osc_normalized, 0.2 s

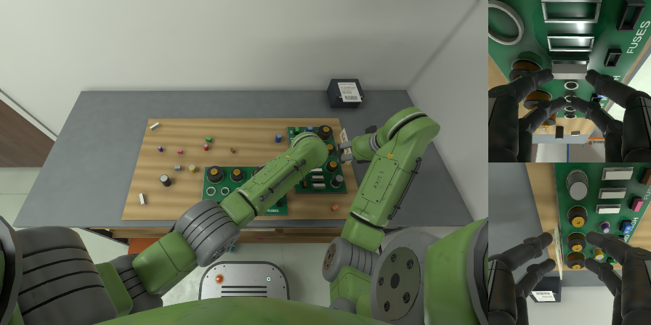R 468 -341 144, 34 0 -94, -1 100 0, 37, tips 18 -27 146, 18 26 146, -18 26 147, -18 -26 147. L 398 -51 56, 0 44 -90, -100 1 1, 35, tips 18 25 147, 18 -26 147, -18 -11 143, -18 10 143. Base. Head 0 60. Camera 99 -2 744, 50 0 -87, 0 -100 0

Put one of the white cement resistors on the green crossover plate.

[0.000, 0.000, 0.000, 0.000, 0.000, 0.000, 0.41, 0.000, 0.000, 0.000, 0.000, 0.000, 0.000, 0.000, 0.000, 0.000, 0.000, 0.000, 0.000, -0.001, 0.001, -0.015, 0.000, 0.000, 0.000, 0.68, 0.000, 0.000, 0.000, 0.000, 0.009, -0.006, 0.000, 0.011, -0.004, 0.000, -0.008, -0.007, 0.000, 0.000, 0.000, 0.000, 0.000]
